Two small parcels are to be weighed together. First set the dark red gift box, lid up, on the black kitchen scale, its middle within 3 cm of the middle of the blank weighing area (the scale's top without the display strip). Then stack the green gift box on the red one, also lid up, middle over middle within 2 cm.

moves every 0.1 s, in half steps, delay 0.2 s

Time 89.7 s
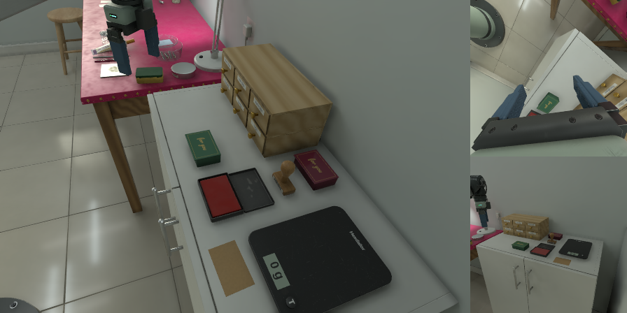C546 R448583402500600500542500591094e430531387

hold
R505496497500496500500
R517490494500488500500
R539486485500474500500
R566488475500462500500
R585492465500450500500
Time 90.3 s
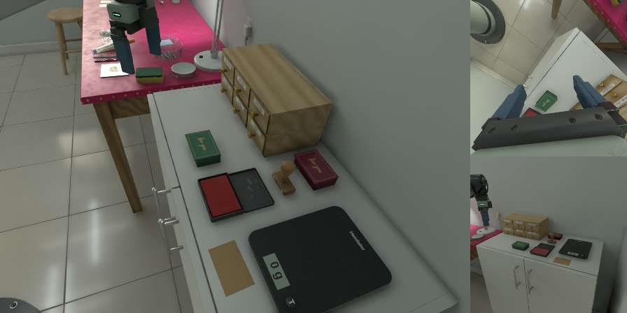C546 R453581401500600500532500595094e434530386

R597496462500444500500
R601498460500440500500
R602498459500440500500
R602500459500440500500
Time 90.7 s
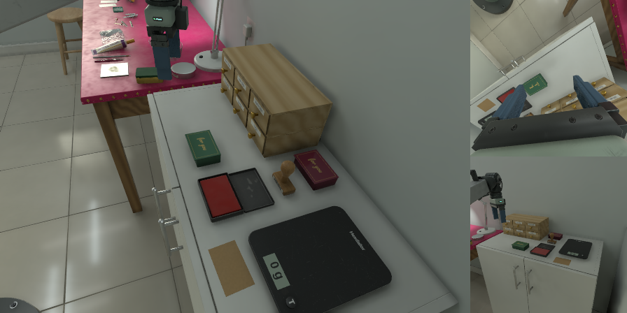C546 R473579392500600500492500600094e453528379

R602502459499440498500
R604500458499440498500
R601498460500442500496
R604500458500440500500
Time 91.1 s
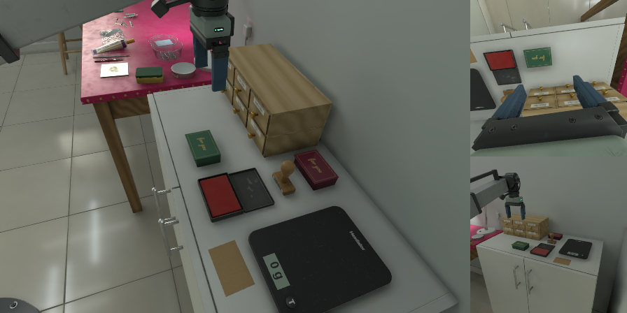C546 R495579383500600500449500586094e474528372

R599500461499440498500
R602504459499440498500
R601510460500442500500
R598520463500442500500
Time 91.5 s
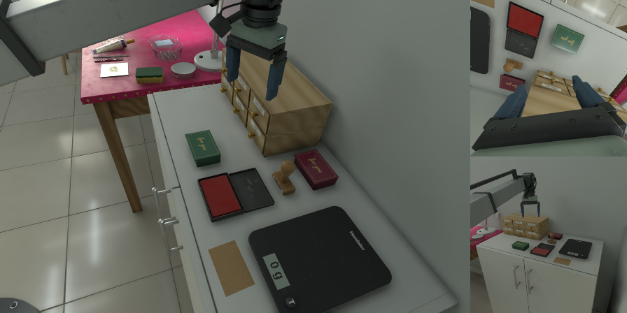C546 R518580374500600500416500554090e496528364

R597530462499440498500
R592542464499440498500
R585558465500440500500
R569572473500442500500
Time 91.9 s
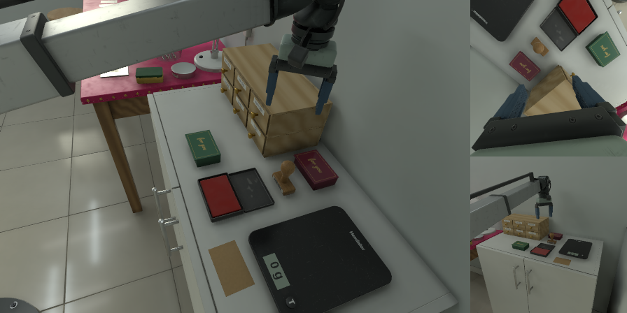C546 R540586365500600500401500511090e517533357

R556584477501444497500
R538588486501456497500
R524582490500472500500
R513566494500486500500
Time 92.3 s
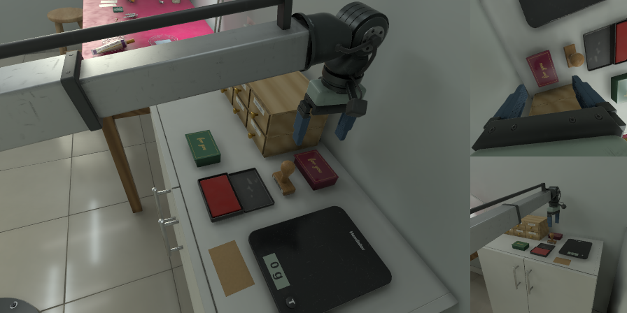C546 R552604360500600500404500471090e528549353

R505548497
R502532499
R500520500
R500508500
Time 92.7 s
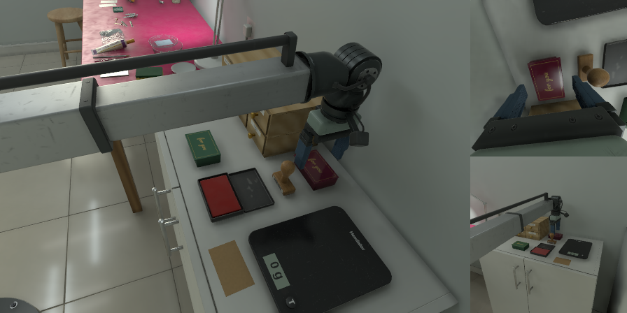C546 R554616359500600500406500465090e530560352

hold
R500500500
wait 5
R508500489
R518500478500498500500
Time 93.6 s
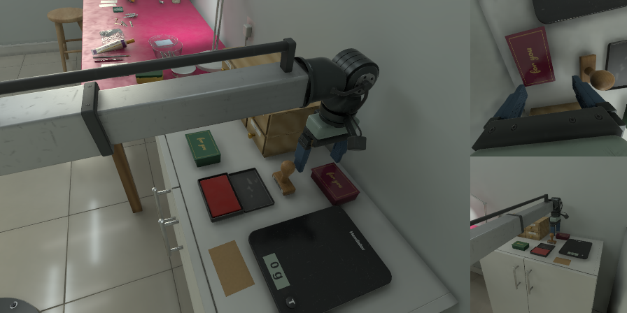C546 R554617359500600500406500466090e530561352

R532500465
R538502459500496500500
R533512464
R522524476
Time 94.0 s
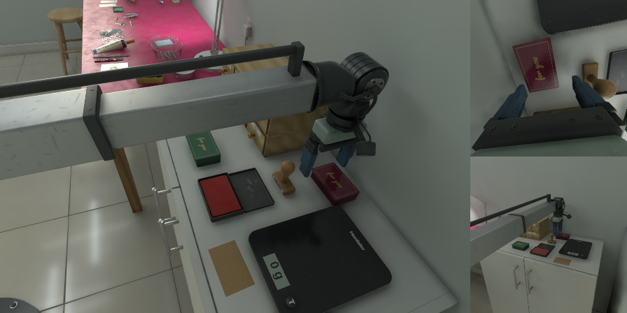C546 R559617353500600500407500464090e536561345

R510532488
R503530496500498500469
R500522500
R500514500
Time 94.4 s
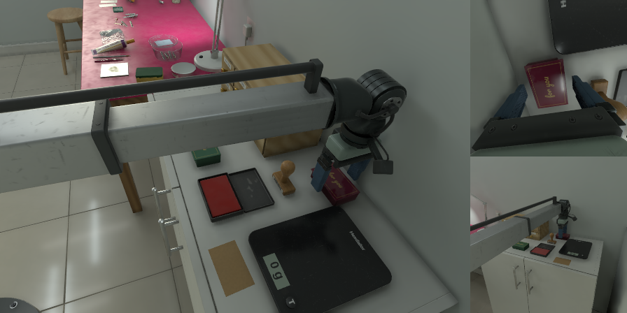C546 R563622349500600500407500463090e539567342

hold
hold
hold
hold
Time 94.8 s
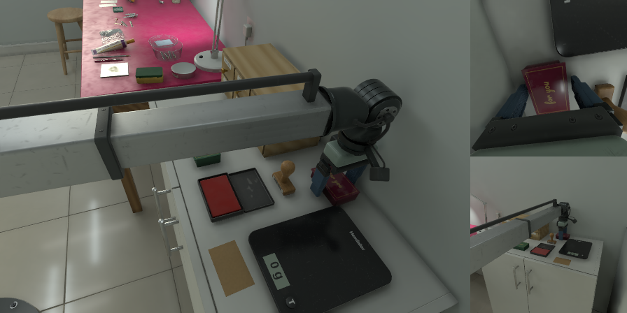C546 R563625349500600500407500463076e539568342

hold
hold
R500500500500500500493
R500500500500500500504
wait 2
R500488500
R498474496
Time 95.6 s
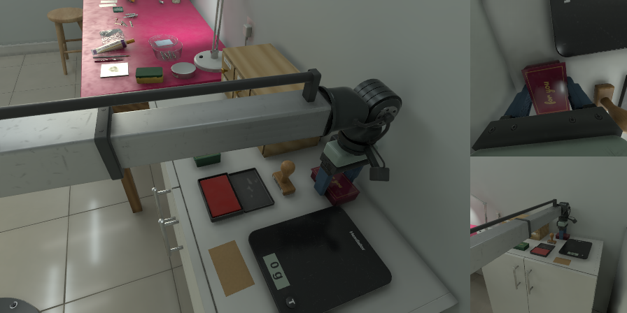C546 R563625349500600500407500463065e539568342

R494456483
R488442466
R480444441500502500500
R472460420
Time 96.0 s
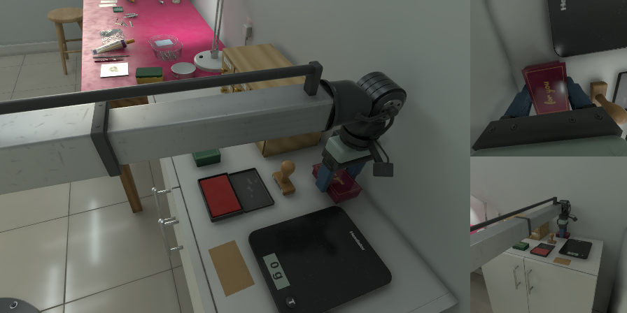C546 R562618346500600500407500463065e537560339

R469476408500502500500
R467490405
R469502404498502501500
R470510415
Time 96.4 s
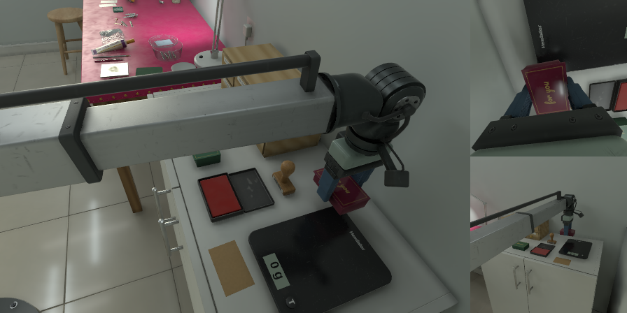C546 R556610329500600500407500464065e530555321

R474520424500502500500
R479526439
R487526464
R493524481
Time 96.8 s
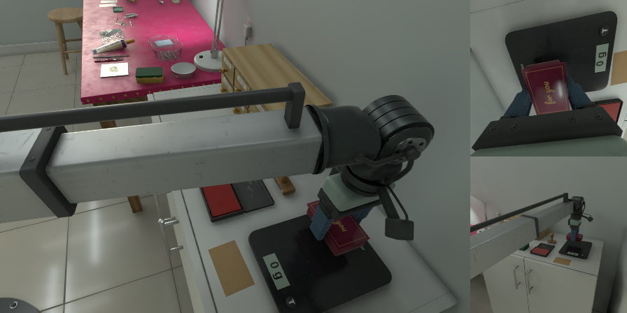C546 R549613311500600500406500465065e524558306

R498520492
R500512496
hold
R500502500
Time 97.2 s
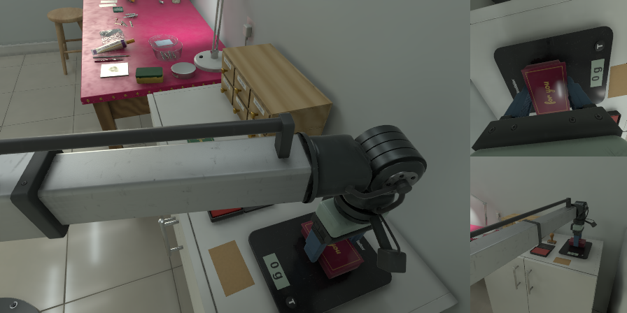C546 R548618307500600500406500465065e523562304

hold
hold
hold
R500504500
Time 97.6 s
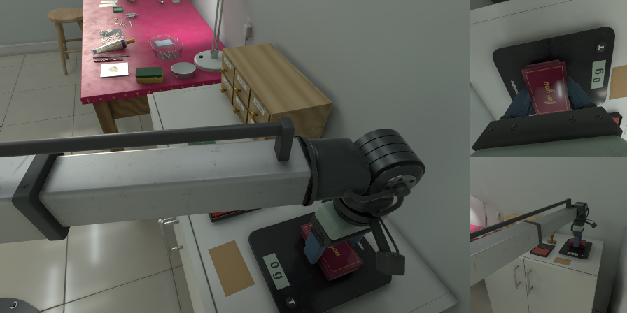C546 R548618307500600500406500465065e523562304

R500508500
R500512500
R500512500
R500510500
R500500500
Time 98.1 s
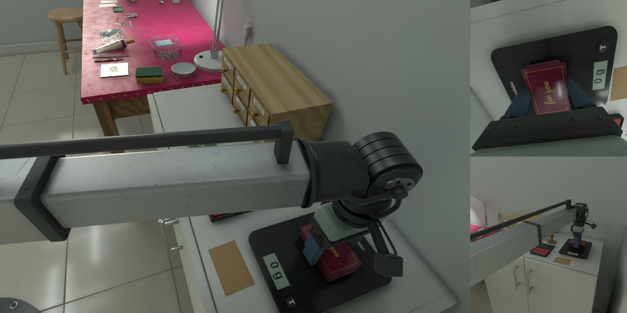C546 R548620307500600500406500465065e523564304

hold
hold
hold
hold
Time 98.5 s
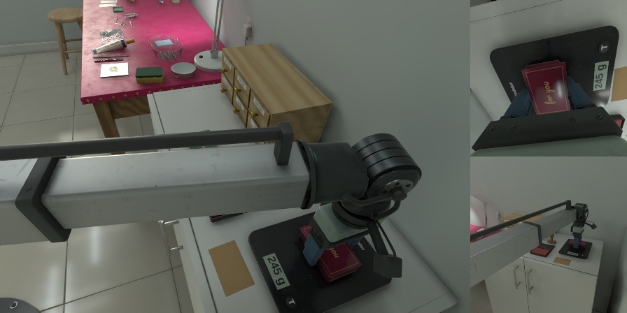C546 R548620307500600500406500465065e523564304

hold
R500500500500500500516
hold
hold
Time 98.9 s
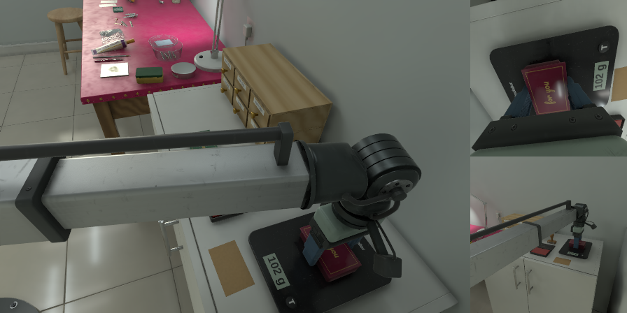C546 R548620307500600500406500465065e523564304

hold
hold
hold
R500496500500500500513
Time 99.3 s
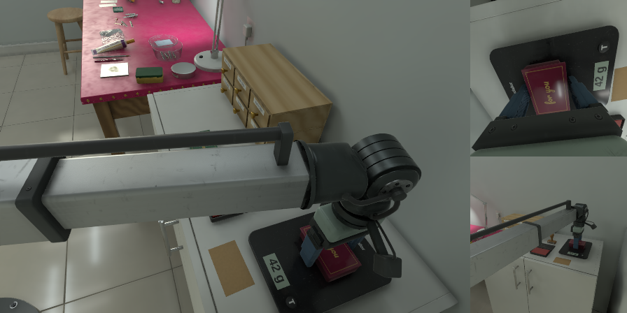C546 R548620307500600500406500465081e523564304

R498486501
R495468504
R488444512
R478426524
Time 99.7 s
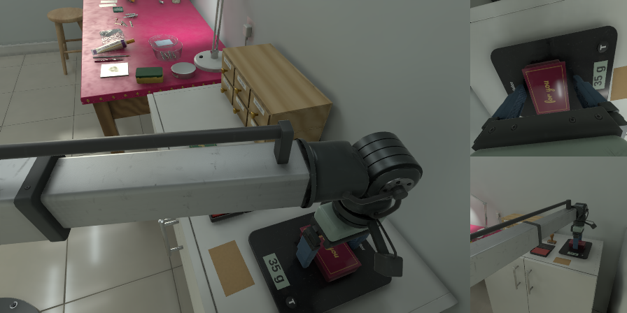C546 R548618307500600500406500465094e523561304

R459426544
R443440561
R431460574
R428482575
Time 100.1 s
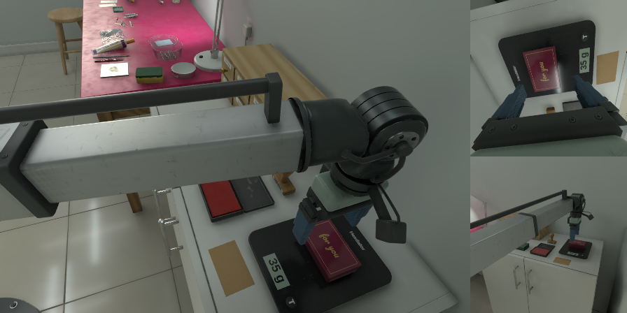C546 R541603314500600500406500465094e515547313

R422492582
R424498582
R426500581
R424500582
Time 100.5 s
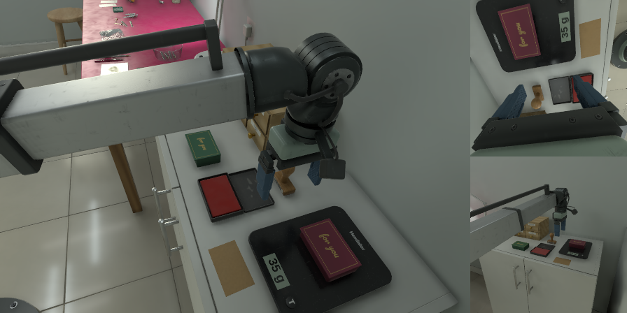C546 R525599332500600500406500465094e499545328

R427500578
R424502582501502502500
R426504581
R426508581500500500500
